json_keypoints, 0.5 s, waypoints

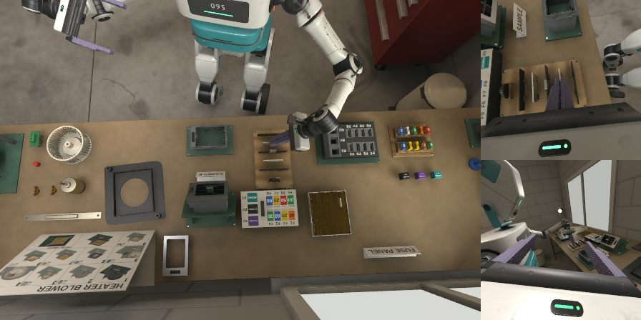R 320 -276 341, 14 99 -7, 93 -16 -33, 128. L 485 268 32, 13 -53 -84, -97 -24 0, 2. Base. Camera 805 209 1095, -21 -5 -98, -20 98 0
{"right": {"points": [303.4, -394.3, 349.2, 251.3, -264.3, 365.3, 389.1, -287.3, 316.3]}, "left": {"points": [469.3, 332.1, 131.7, 474.6, 265.4, 31.5, 495.6, 270.6, 31.5]}, "base": [0.0, 0.0, 0.000]}

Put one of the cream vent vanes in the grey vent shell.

{"left": {"points": [468.0, 326.8, 176.9, 476.3, 260.6, 76.7, 495.5, 266.0, 76.7]}, "base": [0.2, 0.1, 0.000]}
